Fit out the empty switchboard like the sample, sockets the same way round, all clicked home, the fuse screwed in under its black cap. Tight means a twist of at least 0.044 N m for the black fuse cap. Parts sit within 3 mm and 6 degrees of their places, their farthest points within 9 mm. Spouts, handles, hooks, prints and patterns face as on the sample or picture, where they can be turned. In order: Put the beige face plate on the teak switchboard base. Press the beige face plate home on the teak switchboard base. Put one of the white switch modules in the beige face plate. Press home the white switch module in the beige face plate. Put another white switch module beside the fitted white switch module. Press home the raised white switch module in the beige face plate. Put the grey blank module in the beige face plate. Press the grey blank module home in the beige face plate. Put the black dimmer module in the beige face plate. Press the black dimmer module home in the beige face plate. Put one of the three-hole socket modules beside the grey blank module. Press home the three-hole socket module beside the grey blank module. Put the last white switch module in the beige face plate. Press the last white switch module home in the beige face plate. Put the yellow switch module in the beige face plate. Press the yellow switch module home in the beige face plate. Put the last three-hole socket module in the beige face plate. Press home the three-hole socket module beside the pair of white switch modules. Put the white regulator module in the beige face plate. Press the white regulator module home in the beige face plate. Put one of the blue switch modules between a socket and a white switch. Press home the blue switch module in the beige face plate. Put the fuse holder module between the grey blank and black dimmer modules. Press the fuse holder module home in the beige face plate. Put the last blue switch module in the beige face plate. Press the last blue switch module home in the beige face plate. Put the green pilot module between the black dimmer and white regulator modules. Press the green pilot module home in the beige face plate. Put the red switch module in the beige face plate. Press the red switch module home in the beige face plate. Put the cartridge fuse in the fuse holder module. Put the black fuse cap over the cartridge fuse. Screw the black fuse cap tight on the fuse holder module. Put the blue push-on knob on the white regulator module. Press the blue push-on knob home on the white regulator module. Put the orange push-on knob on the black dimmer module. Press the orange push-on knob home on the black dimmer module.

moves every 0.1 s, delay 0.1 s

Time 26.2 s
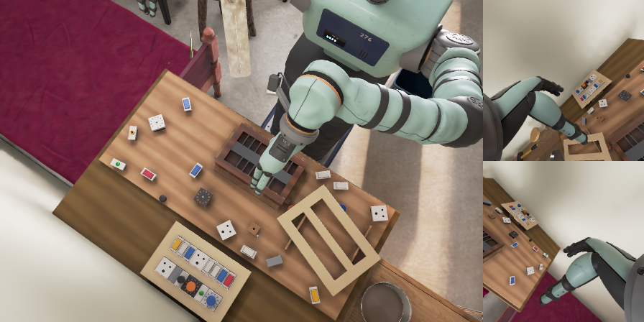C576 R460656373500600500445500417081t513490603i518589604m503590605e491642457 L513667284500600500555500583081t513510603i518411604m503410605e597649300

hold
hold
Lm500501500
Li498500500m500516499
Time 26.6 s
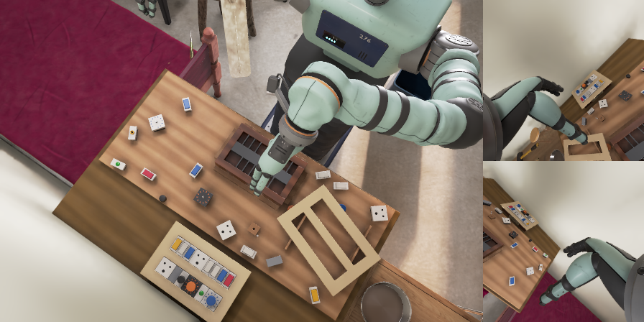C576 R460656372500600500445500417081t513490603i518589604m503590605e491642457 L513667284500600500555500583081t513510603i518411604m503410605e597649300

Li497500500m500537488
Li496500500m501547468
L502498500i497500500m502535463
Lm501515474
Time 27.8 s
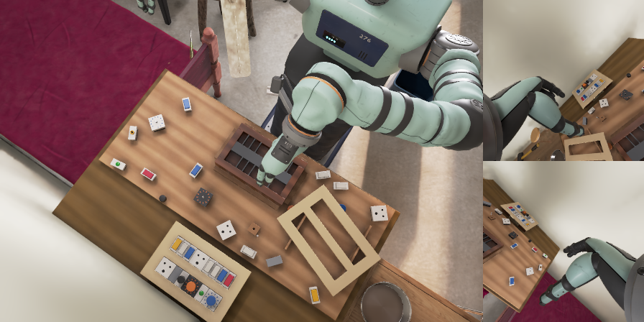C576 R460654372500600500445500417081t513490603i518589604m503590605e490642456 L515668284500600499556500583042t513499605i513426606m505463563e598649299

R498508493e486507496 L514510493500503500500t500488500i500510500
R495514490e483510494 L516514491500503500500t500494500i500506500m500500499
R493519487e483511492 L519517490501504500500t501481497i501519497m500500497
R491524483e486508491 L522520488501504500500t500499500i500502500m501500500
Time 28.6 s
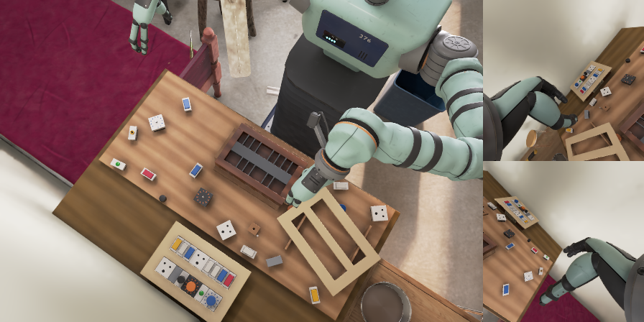C576 R452674359500600501445501417081t513490603i518589604m503590605e480647450 L531686273500600499565501576019t513483604i513439605m505463562e617660288

R486542475 L534534481500507500500
R487544479 L534537480501506500500
R490544482 L532539481501506500500
R492543486 L529541484500506499500
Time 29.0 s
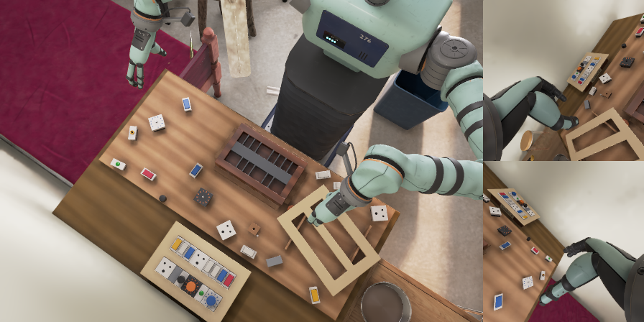C576 R445693348500600501445501417081t513490603i518589604m503590605e477646441 L545702265499600500573501568023t512485605i513436605m505463562e634671283

R493543489e490507482 L527543486500506499500
R495543493e489510485 L524543487500505500500
R497543496e491510486 L521542488500504500500
R499540498e490512488 L518540490500503500500
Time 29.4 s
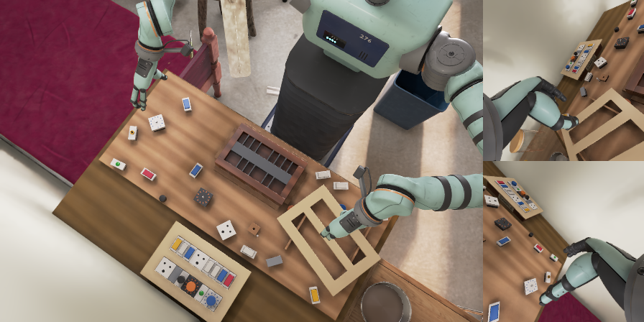C576 R443713344500600500445500417081t513490603i518589604m503590605e473649434 L556722258500600500578500562023t512485605i513436605m505463562e647682284

R501535500e490512491 L515537491500503500500
R501530502e492510492 L513534493500503500500
R501526502e494509491 L510532495500502500500
R501520501e496506491 L507529497500501500500
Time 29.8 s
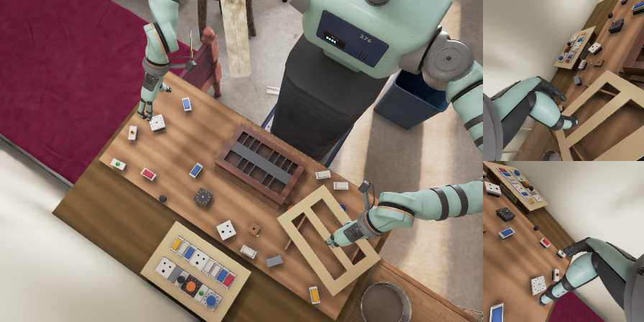C576 R442729343500600500445500417081t513490603i518589604m503590605e470654430 L563738254500600500581500558023t512485605i513436605m505463562e653690285

R501516501 L505526499
R500511501 L503523500
R500506501 L501520500
R501502501 L501517501
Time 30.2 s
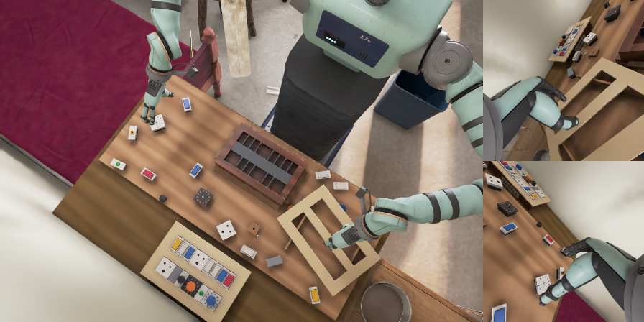C576 R442736343500600500445500417081t513490603i518589604m503590605e468656427 L564750253500600500582500558023t512485605i513436605m505463562e655695285

L501514501
L501511501
L500509501
L500506501
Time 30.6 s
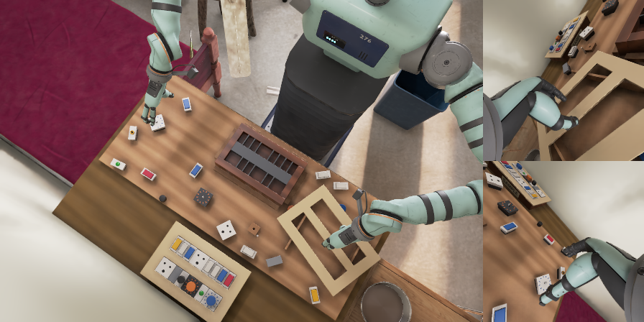C576 R442736343500600500445500417081t513490603i518589604m503590605e468656426 L564757253500600500582500558023t512485605i513436605m505463562e654699285

L500503501
hold
L501499501
hold
hold
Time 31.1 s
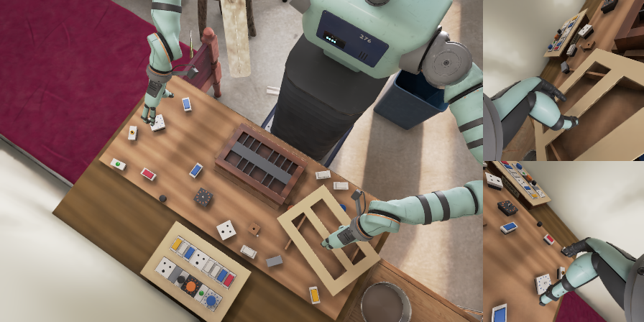C576 R442736343500600500445500417081t513490603i518589604m503590605e468656426 L564759253500600500582500558023t512485605i513436605m505463562e654700285

hold
hold
hold
R501497502 L501497501
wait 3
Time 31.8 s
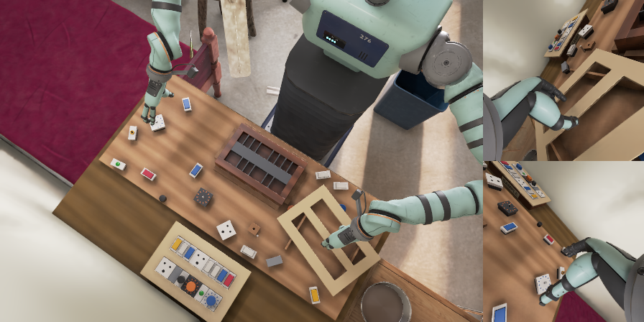C576 R443736343500600500445500417081t513490603i518589604m503590605e468656427 L564758253500600500582500558023t512485605i513436605m505463562e654700285

L499504502
L499509502
L500510501
L500509501t500496500i500503500
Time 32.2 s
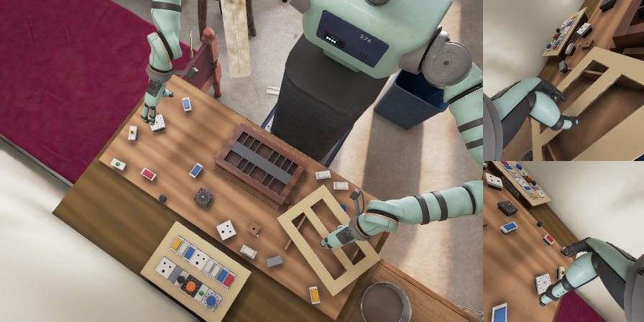C576 R442736343500600500445500417081t513490603i518589604m503590605e468656427 L564761253500600500582500558023t512485605i513436605m505463562e653701285

L500506501t500493500i500505500
L501504501i500505500
L501502501t500495500i500505500
Lt500495500i500505500
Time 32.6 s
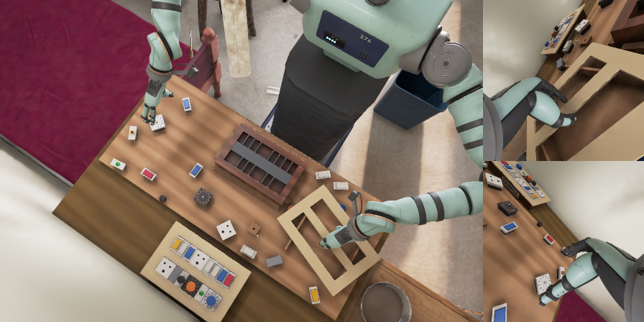C576 R442736343500600500445500417081t513490603i518589604m503590605e468656427 L564764253500600500582500558015t512479605i513441605m505463562e653703285

L500499501t500495500i500505500
Lt500499500i500502500
Lt501494498i501508498m500500499
Lt502488496i502514496m500500497
Lt502484495i502516495
L501498501m500500497
L501495501t501483495i502516495m500500497
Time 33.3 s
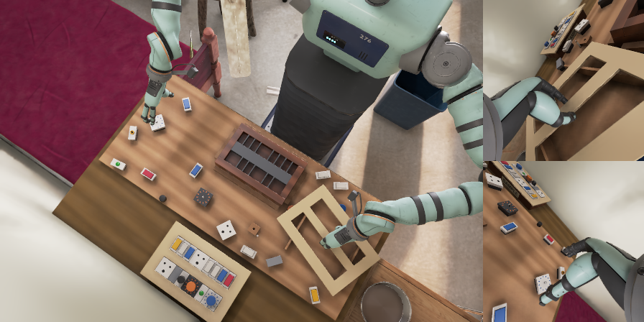C576 R442736343500600500445500417081t513490603i518589604m503590605e468656427 L564765253500600500582500558010t513477604i513444605m505463560e653704285

L500490502
L497484505m500500497
L494480508500499500500
L489483514500498500500
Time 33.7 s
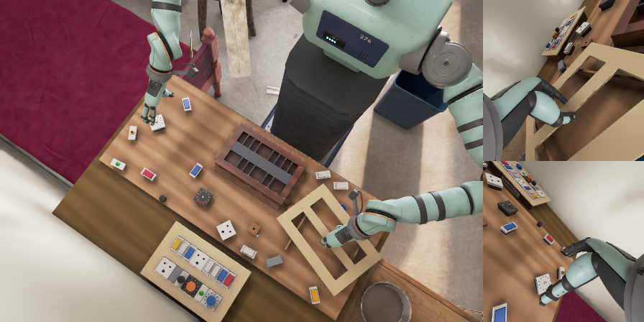C576 R443736343500600500445500417081t513490603i518589604m503590605e468656427 L563761254500600500582500558010t513476604i513444605m505463556e653702285

L484488520500497500500m500500498
L478494527500496500500
L473497532500495500500
L470498537500493500500m500499499
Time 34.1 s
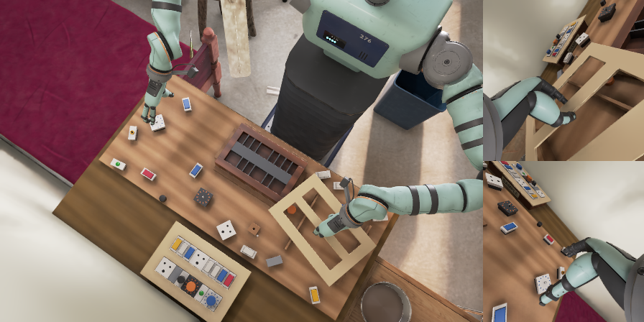C576 R443736343500600500445500417081t513490603i518589604m503590605e468656427 L556756262500600500579500562010t512476604i512444605m505463554e648701283

L468498540500492500500
L466498542500492500500
L466498542500491501500
L466498541500491501500e447504501
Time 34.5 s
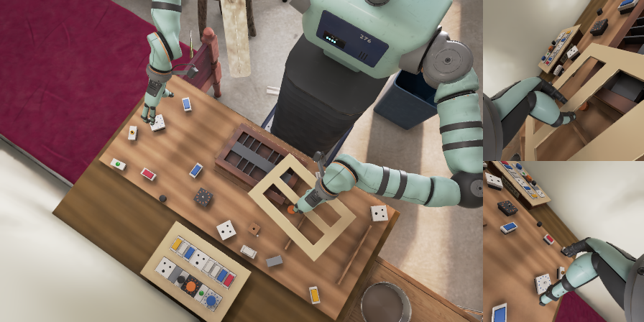C576 R442736343500600500445500417081t513490603i518589604m503590605e468656427 L542756279500600500571500570010t512476604i512444605m505462553e632706280

L466499541500491500500
L468499539501492500500
L470498537501494501500
L475498532500495500500
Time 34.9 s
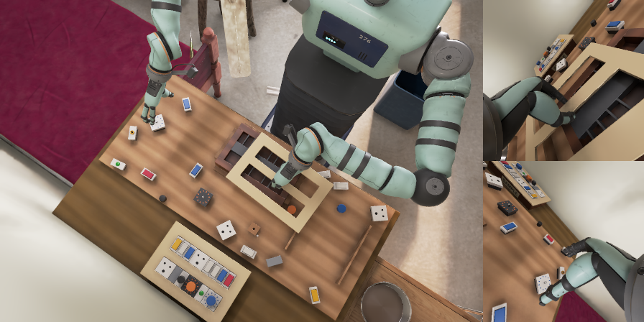C576 R442736343500600500445500417081t513490603i518589604m503590605e468656427 L526757297500600500561500579010t512476604i512444605m505462553e608707282

L481498526500496500500
L486501519500497501500
L491502512500498501500
L496502506
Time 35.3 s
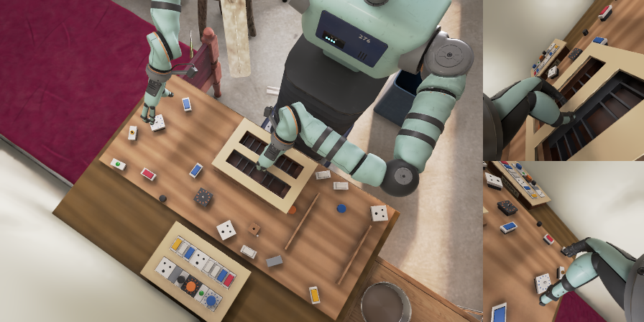C576 R442736344500600500445500417081t513490603i518589604m503590605e468656427 L517757308500600500556500583010t512476604i512444605m505462553e593707288

L500501502
hold
hold
L501498501500499500500
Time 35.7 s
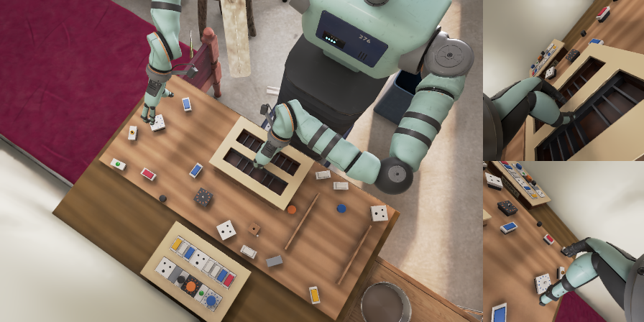C576 R442736343500600500445500417081t513490603i518589604m503590605e468656427 L515758310500600500555500583010t512476604i512444605m505462553e591708289

hold
L501499501
L501501501
L501502501
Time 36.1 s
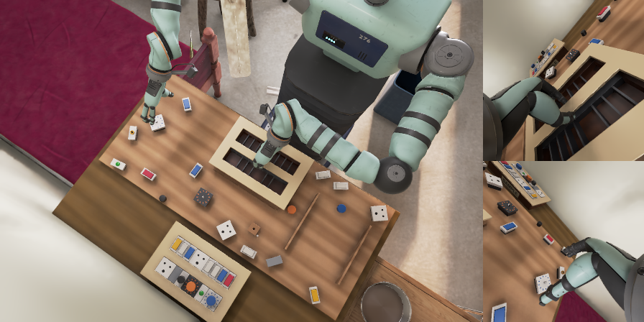C576 R442736344500600500445500417081t513490603i518589604m503590605e468656427 L515758310500600500555500584010t512476604i512444605m505462553e591708289

L502501500
L502501500t500492498i501509498
Lt500499500i500501500
Lt500501500i500499500
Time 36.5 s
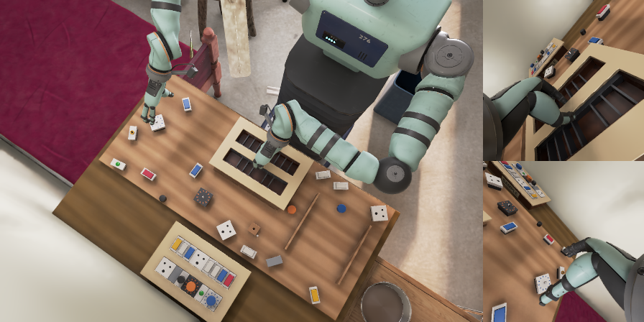C576 R442736343500600500445500417081t513490603i518589604m503590605e468656427 L515760310500600500555500584011t512477604i512444606m505462553e591709289

Lt500502500i500499500
Lt500502500i500498500
Lt500502500i500498500
Lt500506500i500495500m500501503
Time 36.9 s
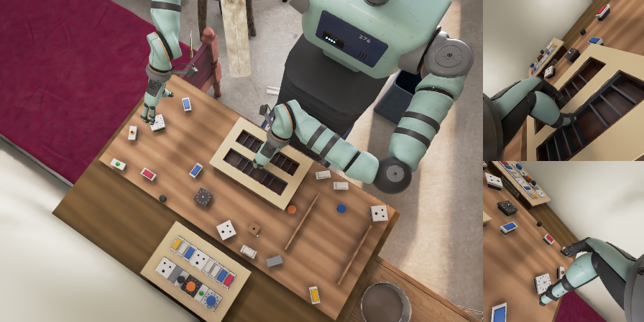C576 R442736344500600500445500417081t513490603i518589604m503590605e468656427 L515760310500600500555500584015t512479605i512442606m505462553e591709289

Lm500501506
Lm500501506
Lm500500505
Lm500500504
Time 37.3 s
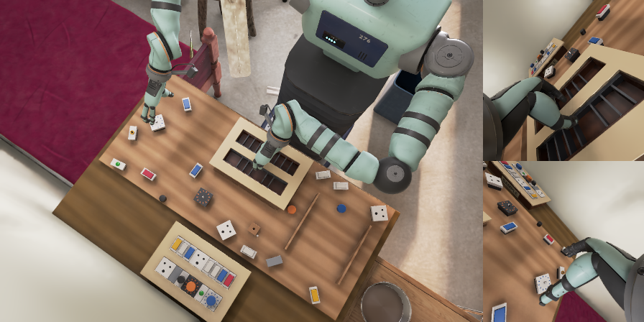C576 R442736344500600500445500417081t513490603i518589604m503590605e468656427 L515760310500600500555500584021t512484605i512437606m505464559e591709289

hold
hold
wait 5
L502496501
L502491501
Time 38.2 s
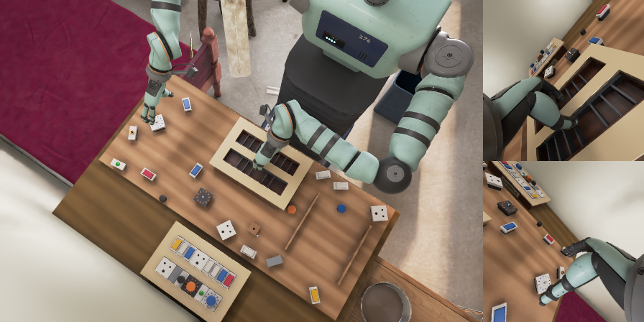C576 R442736344500600500445500417081t513490603i518589604m503590605e468656427 L515760310500600500555500584022t512485605i512437606m505464562e591709289

L502490501t501494500i501507500
hold
L501497500i500507500
L501497500t500495500i500507500
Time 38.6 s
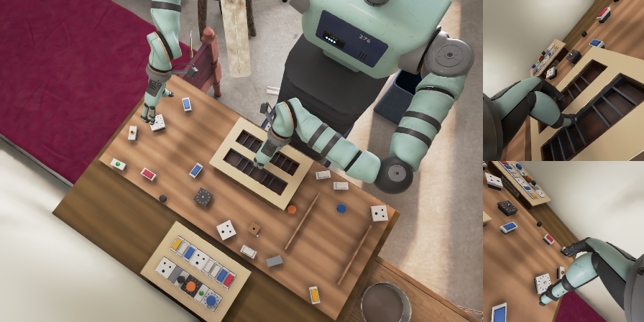C576 R442736344500600500445500417081t513490603i518589604m503590605e468656427 L515757310500600500555500584014t513480605i513443606m505464562e591707289

Lt500496500i500507500
Lt500496500i501507500
Lt500495500i501507500
Lt500495500i501507500
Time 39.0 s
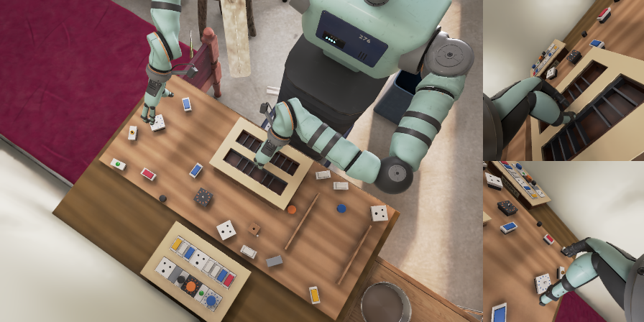C576 R442736344500600500445500417081t513490603i518589604m503590605e468656427 L515757310500600500555500584006t513475605i513450606m505464562e591707289

Lt500495500i501507499
Lt500495500
Lt500495500
Lt500494500
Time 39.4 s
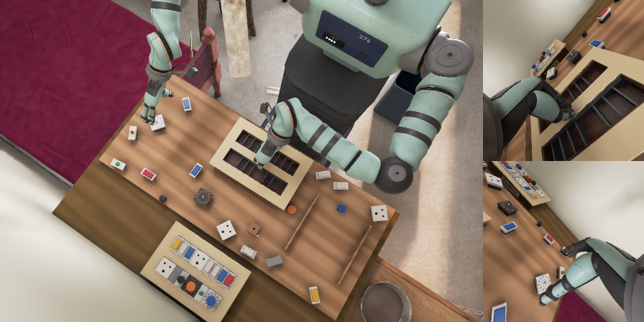C576 R442736344500600500445500417081t513490603i518589604m503590605e468656427 L515757310500600500555500584000t513470605i514458605m505464562e591707289

L502500501t500494500
L502501501t500495498i500505498
L501503500i500505498m500500498
L501505500t500496498
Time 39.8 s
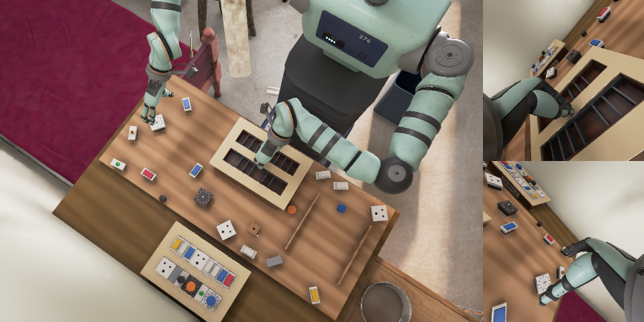C576 R442736344500600500445500417081t513490603i518589604m503590605e468656427 L515758310500600500555500584000t513467605i514458605m505464562e591707289

L501506500t501495498m500500498
L502508500t501492498i501507498m500500498
L502509500t502487496i503513495m500500498
Lt502483493i503517492m500500497
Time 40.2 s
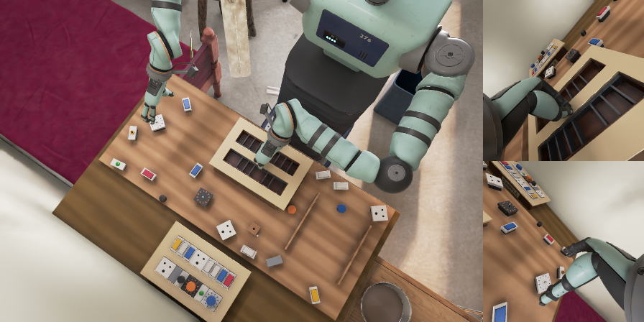C576 R443735344500600500445500417081t513490603i518589604m503590605e468656427 L515759311499600500555501584000t512465604i514457605m505463559e591709289

L501509499
Lm500500497
hold
L502503499t503488496i502512495
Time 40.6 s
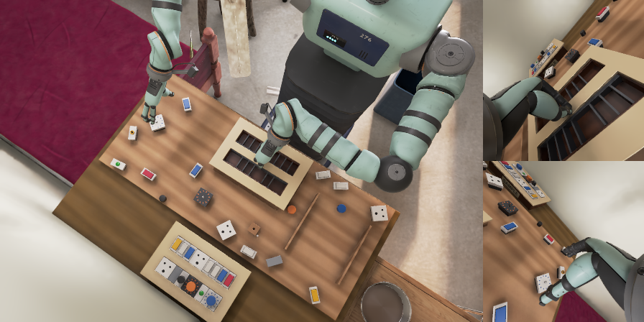C576 R443736344500600500445500417081t513490603i518589604m503590605e468656426 L515759311499600500555500584000t511465604i515459605m505463556e591709289

L504492500500501500500t502505500i499495500m500500503
L508486500499504500500t501524501i498475501m500500505
L513487499499508501500t501529500i498469500m500500505
L521492498500512501500i499474500m500500502
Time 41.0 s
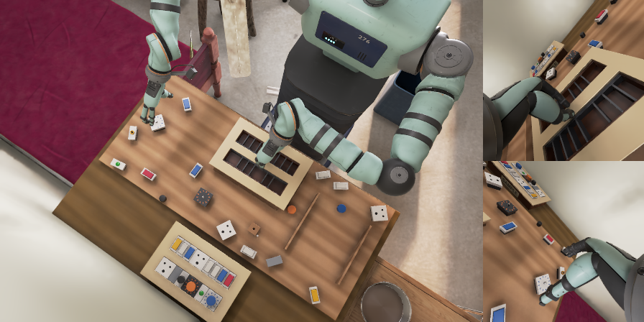C576 R442736343500600500445500417081t513490603i518589604m503590605e468656427 L517756310500600500558501581010t513477605i513445606m505464559e592707288

L528496497500515500500m500500502
L534498494500518499500t500505500m500500502
L540499492500519499500
L546500491500519500500
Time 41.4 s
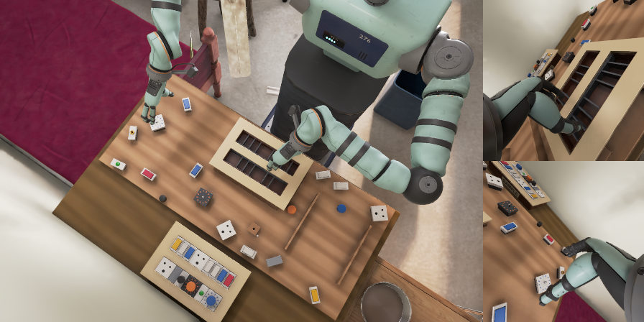C576 R442736344500600500445500417081t513490603i518589604m503590605e468656427 L530755308499600500576501564037t513495604i512426606m505464562e607707282

L550499491500519500500
L549499491500519499500
L545499492501519499500
L538502493501518499500
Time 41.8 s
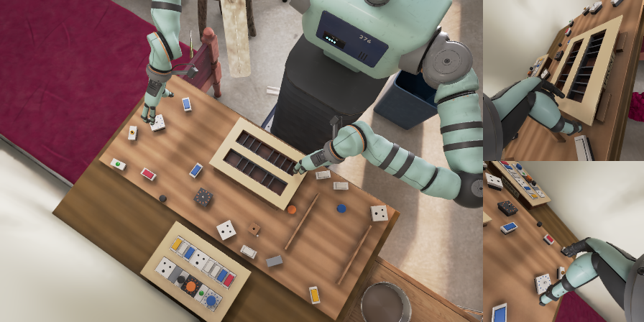C576 R442736343500600500445500417081t513490603i518589604m503590605e468656427 L550755304499600499592501540038t513495605i512426606m505464562e636706281

L530505494500517499500
L522508496500514500500
L514511497500510500500
L508511499500506499500
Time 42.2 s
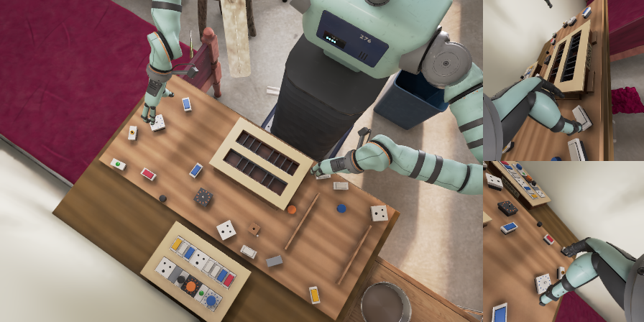C576 R443736343500600500445500417081t513490603i518589604m503590605e468656427 L562758302499600499599501517038t513495605i512426606m505464562e655701285

L504507500
L502504500
L501501501
hold
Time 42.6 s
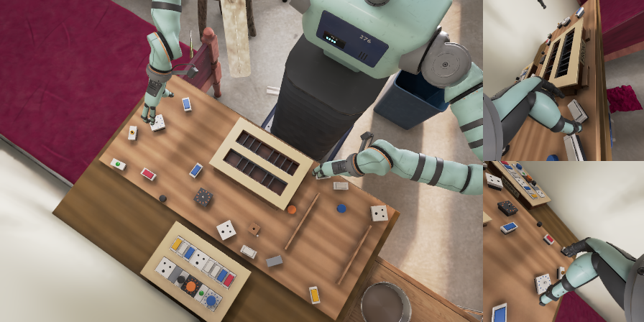C576 R442736343500600500445500417081t513490603i518589604m503590605e468656427 L564761301500600499599500513038t513495605i512426606m505464562e657702286

hold
L500504501
L499509501
L499510500
L500509501t500498500i500501500
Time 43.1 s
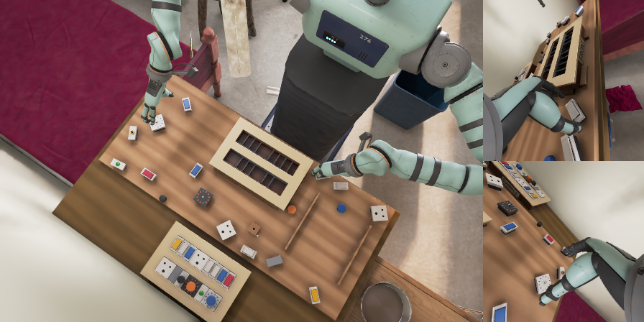C576 R442736343500600500445500417081t513490603i518589604m503590605e468656427 L563764302500600499599500514038t513495605i512426606m505464562e656704286

L501506501t500496500i500504500
L501504501t500496500
L501502500t500496500i500504500
L501501500t500497500i500504500
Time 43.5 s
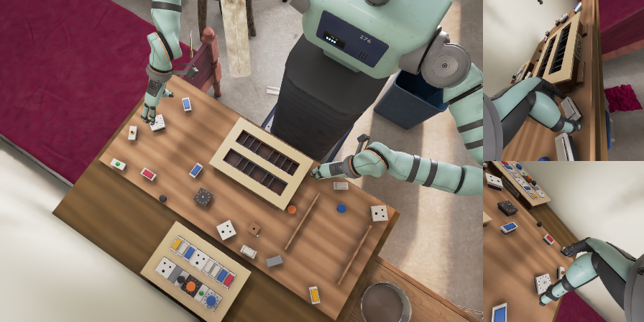C576 R442736343500600500445500417081t513490603i518589604m503590605e468656427 L563767302500600500599500514033t513492605i512429606m505464562e656707286

Lt500497500i500504500
Lt500496500i500505500
Lt500496500i500505500
Lt500500499i500501500
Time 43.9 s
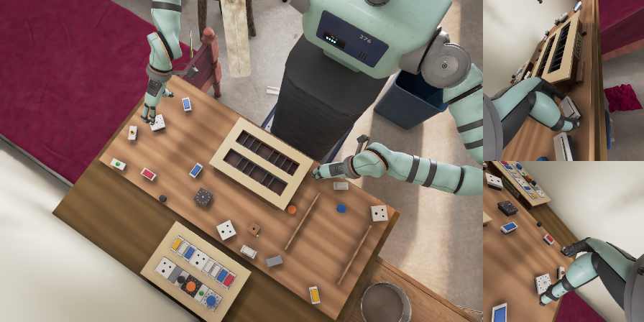C576 R442736343500600500445500417081t513490603i518589604m503590605e468656427 L563768301500600500599500514028t513489605i512434606m505464562e656707286

Lt500495499i501505499m500500499
L500497501t500490499i501510498m500500497
L500492501t500487499i501512498
L500485501t501488499m500500497
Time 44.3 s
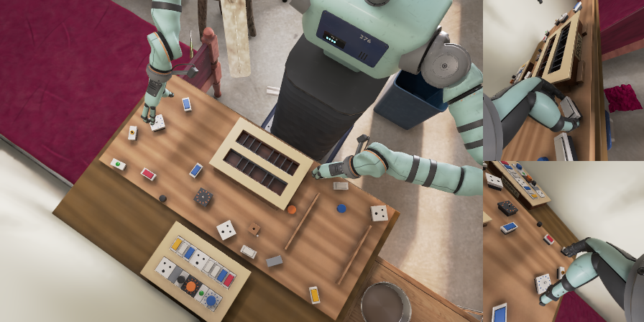C576 R442736343500600500445500417081t513490603i518589604m503590605e468656427 L563767302500600500599500514026t513488604i513436605m505464560e656707286

L499475501500497501500t501486498i501513498m500500497
L495467503500494501500
L490471505501489500500m500500497
L485479506501485500500e476493491
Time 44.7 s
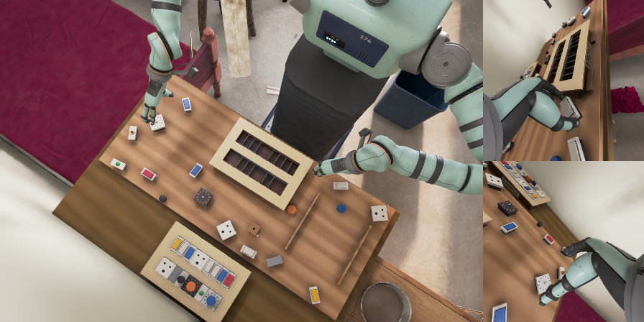C576 R443736343500600500445500417081t513490603i518589604m503590605e468656427 L562756302500600500598501520026t513488604i512435605m505464557e655702285

L479489506500483500500e464502490
L473496508499482500500t501487498m500500498
L469499510500481500500
L466498511500480500500
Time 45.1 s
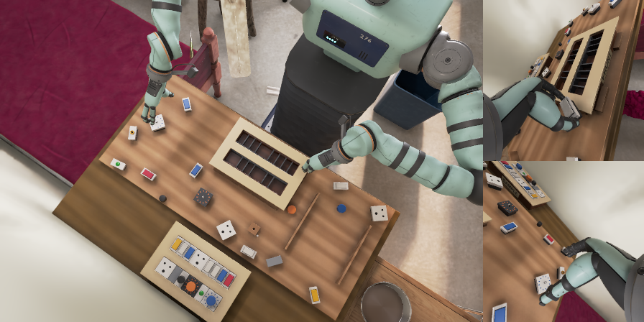C576 R442736343500600500445500417081t513490603i518589604m503590605e468656427 L551753305500600500589500545026t513488604i512435605m505463554e641702281

L466498511500481500500m500499499
L469498510499481501500
L474498509499481501500
L479499507500482500500
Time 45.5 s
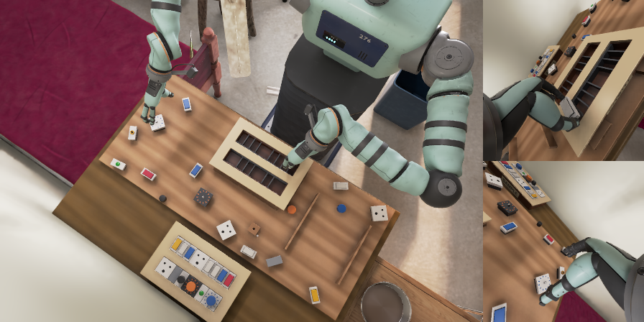C576 R442736343500600500445500417081t513490603i518589604m503590605e468656427 L536752309500600500572500569026t513488604i512435605m505463553e616704280

L485500505500484500500
L491502504500488501500
L496502502500493501500
L499502501
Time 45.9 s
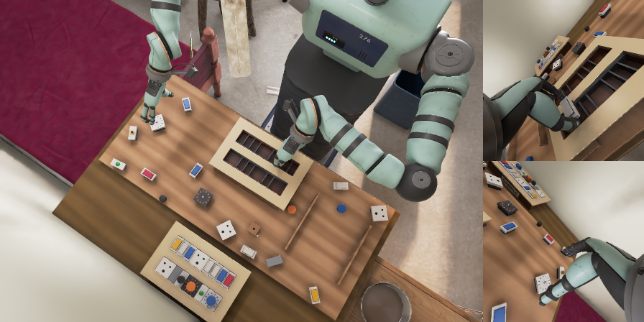C576 R442736344500600500445500417081t513490603i518589604m503590605e468656427 L530754311500600500556500583026t513488604i512435605m505462553e602702284

hold
hold
hold
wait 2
L502499500
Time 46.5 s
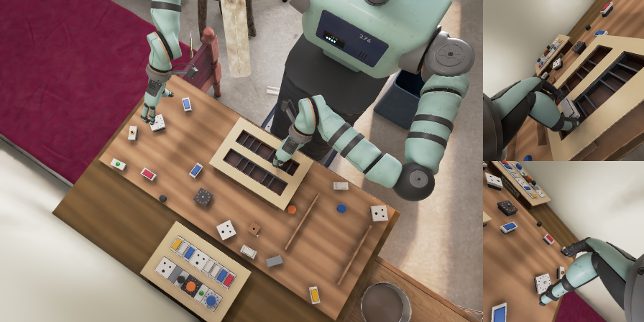C576 R442736344500600500445500417081t513490603i518589604m503590605e468656427 L529754311500600500555500584026t513488604i512435605m505462553e600703284

hold
hold
L502498500
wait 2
L501501501
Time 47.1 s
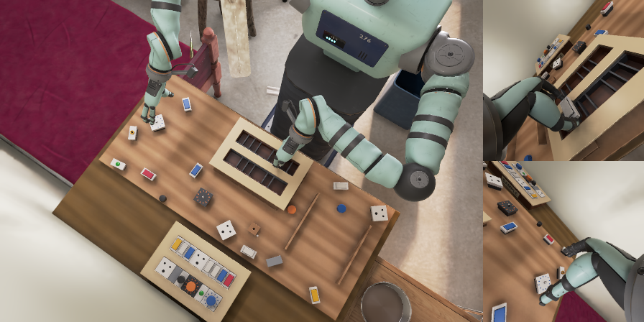C576 R442736344500600500445500417081t513490603i518589604m503590605e468656427 L530754311500600500555500584026t513488604i512435605m505462553e601703284

L500503500
L501503500
L501502500
L501502501
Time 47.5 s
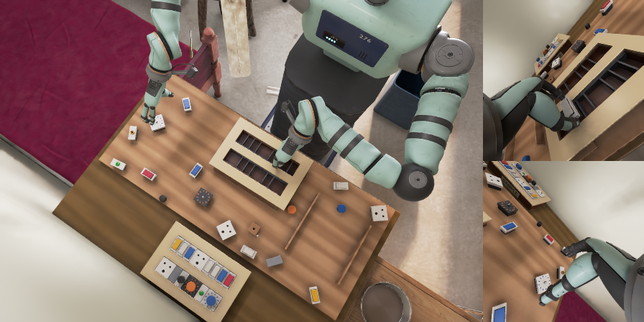C576 R442736344500600500445500417081t513490603i518589604m503590605e468656427 L529756311500600500555500584026t513488604i512435605m505462553e601704284

L502502501
L502501500
hold
hold
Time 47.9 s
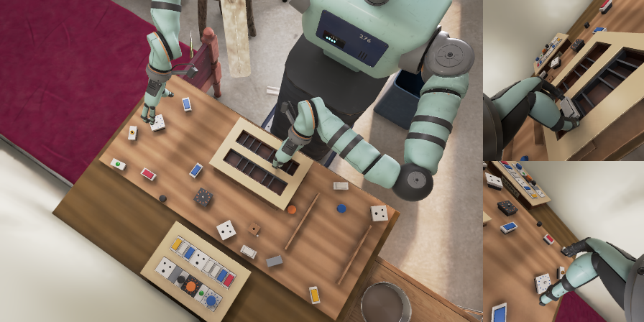C576 R442736344500600500445500417081t513490603i518589604m503590605e468656427 L529757311500600500555500583026t513488604i512435605m505462553e601705284

hold
L501502501500499500500
L501505501t500490499i502510499
Lt500497500i501503500
Lt500501500i500499500
